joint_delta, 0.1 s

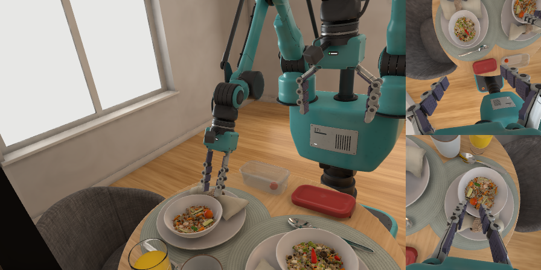R joints -6 40 139 -4 65 3, 678 -131 872, 43 -2 -90, 5 -100 4, 32. L joints -3 19 103 0 90 3, 568 147 1082, 0 0 -100, 0 -100 0, 116. Torso joints 135. Camera 1150 330 1328, -65 -64 -41, -65 75 -14

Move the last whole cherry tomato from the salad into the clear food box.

R503539518498491496500 L500499500500500500500
